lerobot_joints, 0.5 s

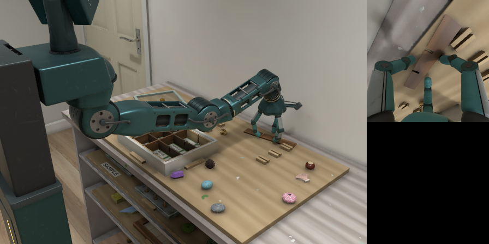R joints 7 70 40 14 -72 160, 734 -50 40, 0 0 -100, -97 -24 0, 61, tips 0 -39 152, 33 19 152, -34 20 152. Torso joints 507. Base. Camera -258 -804 694, 55 71 -45, 79 -62 -1
{"j1.pos": 6.6, "j2.pos": 69.5, "j3.pos": 40.4, "j4.pos": 13.6, "j5.pos": -72.4, "j6.pos": 159.9, "grip.pos": 41, "thumb_x.pos": 0.0, "thumb_y.pos": -38.9, "thumb_z.pos": 152.3, "index_x.pos": 33.1, "index_y.pos": 19.1, "index_z.pos": 152.3, "middle_x.pos": -33.8, "middle_y.pos": 19.5, "middle_z.pos": 152.2, "t1.pos": 506.7, "forward.pos": 0.0, "left.pos": 0.0, "turn_left.pos": 0.0}

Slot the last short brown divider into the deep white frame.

{"j1.pos": 6.4, "j2.pos": 68.2, "j3.pos": 41.9, "j4.pos": 12.9, "j5.pos": -72.3, "j6.pos": 161.1, "grip.pos": 41, "thumb_x.pos": 0.0, "thumb_y.pos": -38.7, "thumb_z.pos": 152.2, "index_x.pos": 32.7, "index_y.pos": 19.1, "index_z.pos": 152.0, "middle_x.pos": -33.8, "middle_y.pos": 19.5, "middle_z.pos": 152.3, "t1.pos": 506.7, "forward.pos": 0.0, "left.pos": 0.0, "turn_left.pos": 0.0}
